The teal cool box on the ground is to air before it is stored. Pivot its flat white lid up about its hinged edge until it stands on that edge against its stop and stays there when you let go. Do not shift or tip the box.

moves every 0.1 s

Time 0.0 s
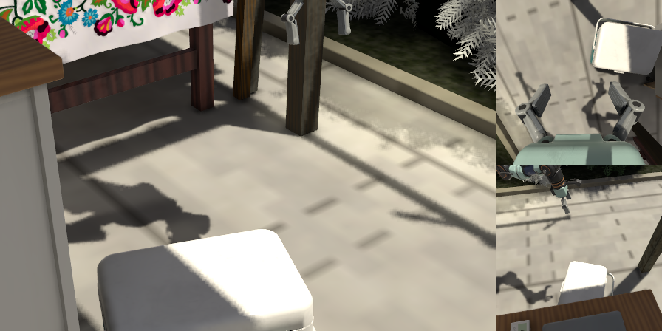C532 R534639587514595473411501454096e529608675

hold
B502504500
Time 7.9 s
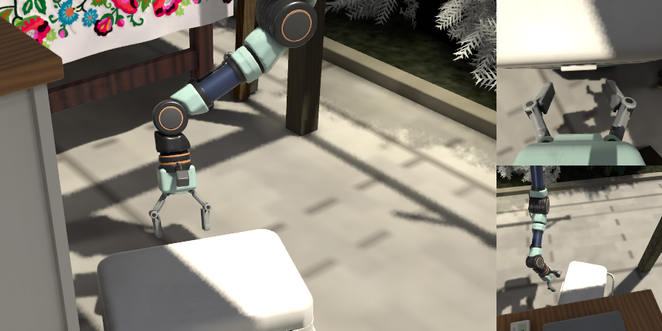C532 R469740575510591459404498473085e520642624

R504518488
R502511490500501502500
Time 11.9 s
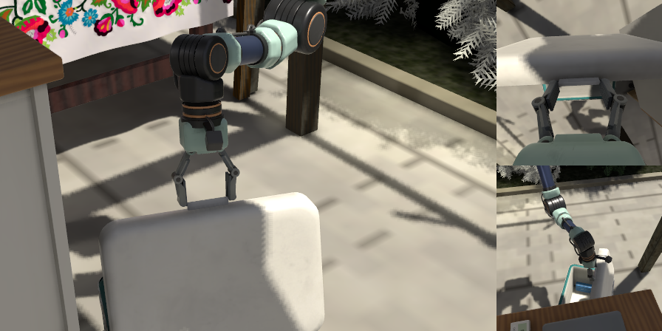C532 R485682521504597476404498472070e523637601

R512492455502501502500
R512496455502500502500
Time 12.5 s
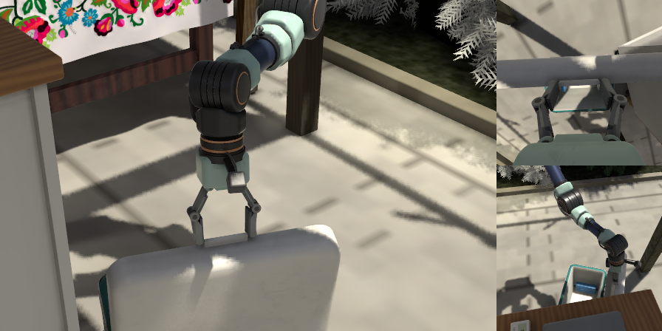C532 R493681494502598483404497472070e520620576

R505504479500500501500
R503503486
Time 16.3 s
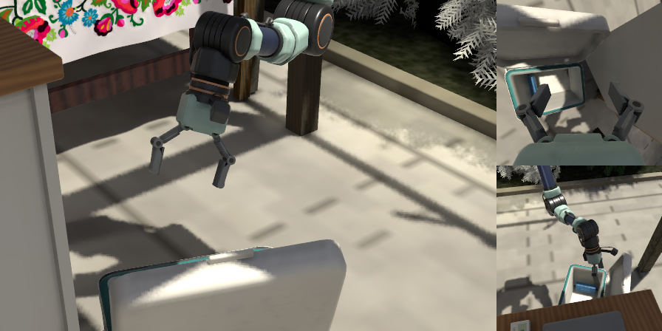C532 R477668513475587456409464480096e527639602

R500500500
hold
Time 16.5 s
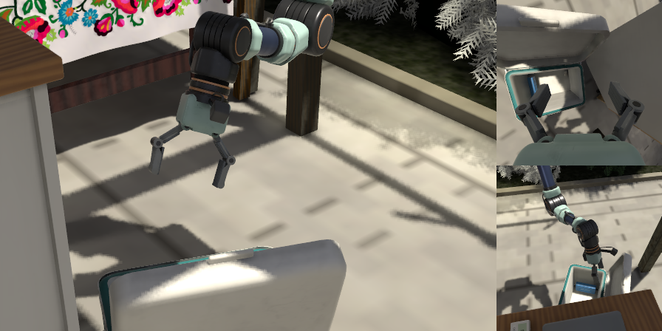C532 R477668513475586456409464480096e527639603

hold
hold
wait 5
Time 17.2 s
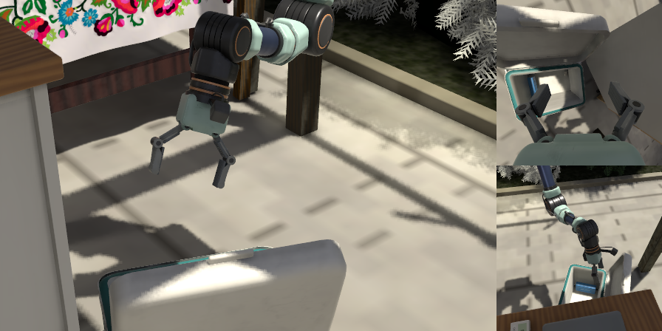C532 R477668513475586456409464480096e527639603

hold
hold
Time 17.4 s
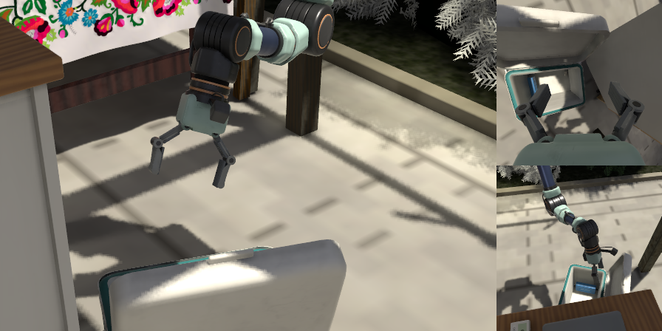C532 R477668513475586456409464480096e527639603

hold
hold
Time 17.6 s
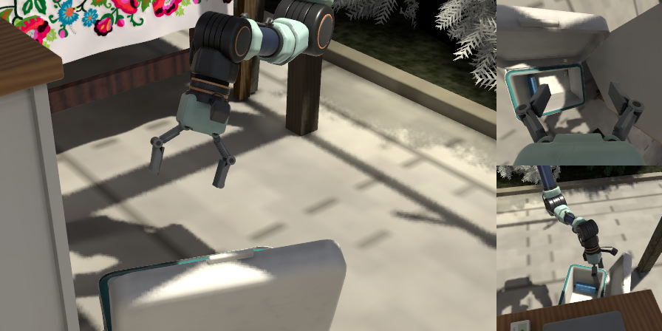C532 R477668513475586456409464480096e527639603

done
